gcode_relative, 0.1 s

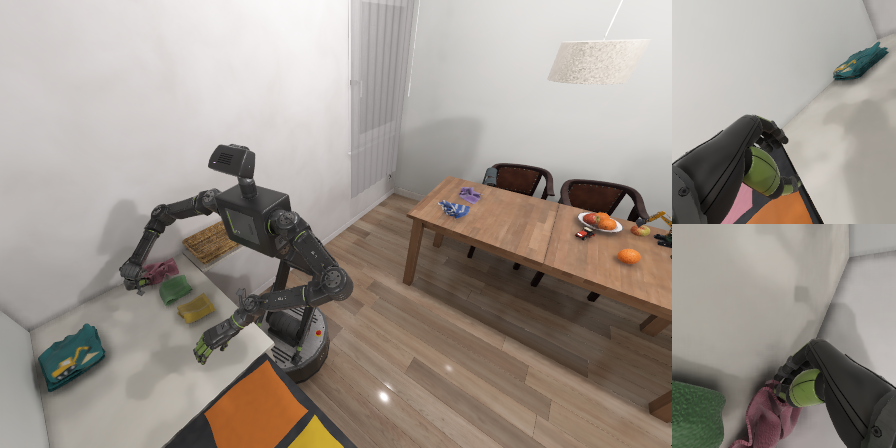R 381 -544 793, -62 -34 -71, 73 -59 -35, 0, tips 15 37 125, 22 52 126, 4 51 127, -12 47 121, -28 49 109. L 473 171 930, 37 -20 -91, -81 41 -42, 51, tips 15 -14 125, 21 -80 125, 4 -80 126, -13 -81 122, -28 -82 110. Base. Camera 636 794 1774, -69 -43 -58, -50 86 -4

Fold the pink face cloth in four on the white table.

T1 G91 G1 X0.6 Y-0.3 Z2.2 A0.2 B-0.7 C0.5 S0.0
T2 G91 G1 X0.0 Y0.0 Z0.0 A0.0 B0.0 C0.0 S51.4
